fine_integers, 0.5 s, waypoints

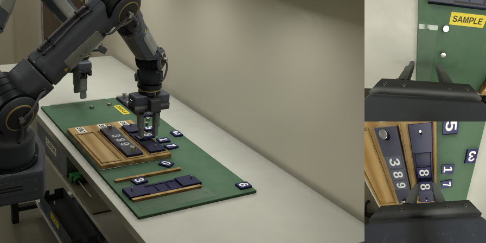R 496 -43 64, 0 0 -100, 100 1 0, 35. L 440 386 55, 0 0 -100, 0 -100 0, 57. Base. Camera -213 -1474 726, 46 81 -36, 88 -48 6
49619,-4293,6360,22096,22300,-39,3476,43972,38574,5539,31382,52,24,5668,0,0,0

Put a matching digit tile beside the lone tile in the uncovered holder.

49592,-4313,4565,22199,22200,-60,38,43981,38570,5537,31385,52,24,5668,0,1,-3
